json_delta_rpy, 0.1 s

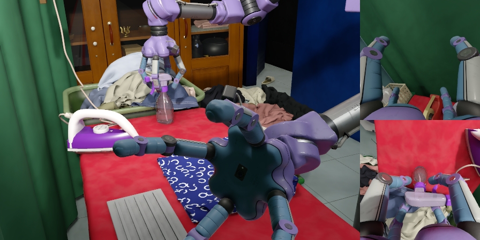R 502 -609 149, 0 0 -100, 66 -75 0, 67, tips 0 -44 178, 43 0 178, 0 43 178, -42 0 178. L 946 180 271, 96 24 17, 19 -94 27, 195, tips 0 110 179, 110 0 179, 0 -110 179, -110 0 179. Camera 1121 437 491, -51 -77 -37, -82 56 -4

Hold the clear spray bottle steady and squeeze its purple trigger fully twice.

{"right": {"position": {"x": 0.1, "y": 0.0, "z": -8.0}, "grip": 0.32, "thumb": {"thumb_x": 0.0, "thumb_y": 0.9, "thumb_z": 0.0}}}
